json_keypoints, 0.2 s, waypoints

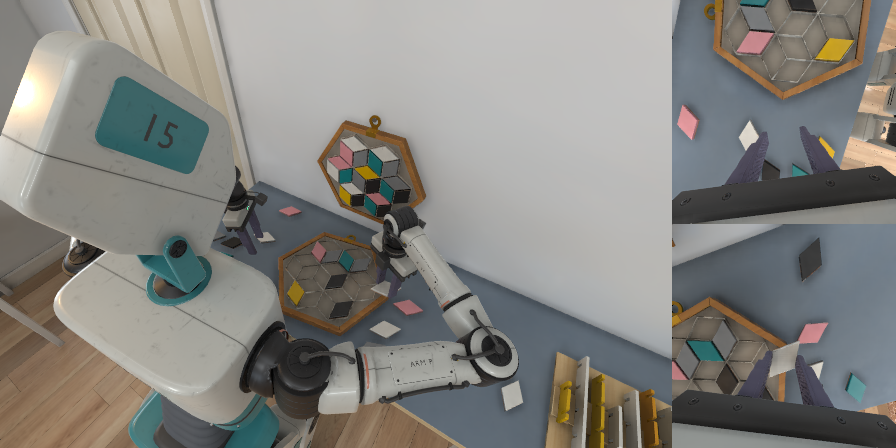R 420 -273 81, -1 0 -100, -52 -85 0, 43. L 385 153 83, 5 -11 -99, -95 -32 -1, 58. Base. Camera -75 -358 834, 62 31 -72, 45 -89 0
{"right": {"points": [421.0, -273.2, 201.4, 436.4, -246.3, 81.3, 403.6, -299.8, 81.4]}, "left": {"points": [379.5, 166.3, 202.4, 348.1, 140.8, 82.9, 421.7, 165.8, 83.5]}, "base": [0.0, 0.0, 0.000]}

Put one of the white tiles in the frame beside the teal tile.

{"right": {"points": [449.0, -238.4, 202.4, 464.9, -217.4, 82.3, 432.8, -260.0, 82.4]}, "left": {"points": [364.1, 208.3, 201.7, 333.7, 181.4, 82.3, 403.7, 215.2, 82.2]}, "base": [-0.1, 0.0, 0.000]}
